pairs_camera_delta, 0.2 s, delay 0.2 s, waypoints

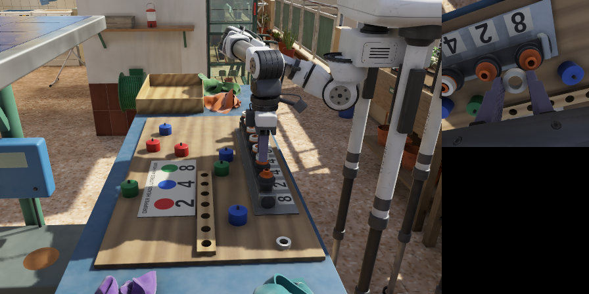R 104 16 936, 0 91 42, -1 42 -91, 30. Base. Camera 548, 0 -91 -42

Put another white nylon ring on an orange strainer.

position x=+6 y=-14 z=+44 rotation rx=+0.9 ry=+0.1 rz=+0.0 grip=-6 | base forward=-1 left=+0 turn_left=+0.0
